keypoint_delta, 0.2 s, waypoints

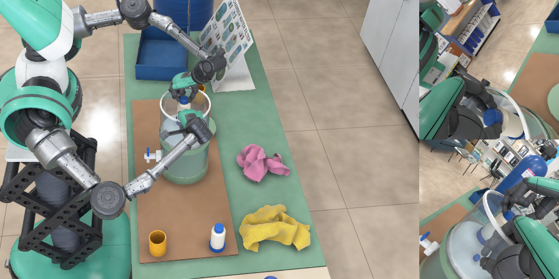R -17 1255 1222, -4 96 28, -24 -28 93, 0, tips 15 39 124, 20 53 124, 3 49 124, -12 51 121, -27 62 109. L -21 1214 1342, 0 100 0, 92 0 -40, 21, tips 17 -29 123, 24 -65 125, 6 -65 125, -10 -43 56, -22 -42 51. Base. Camera 1536, 4 72 69, 100 -5 0

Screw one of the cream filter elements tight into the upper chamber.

R500500500500499501500499501t503534482i499480489m501492495r500494497l500500500 L499499497487501509515501498t499476491i498512496m500512495r500500500l501501500 B500500500
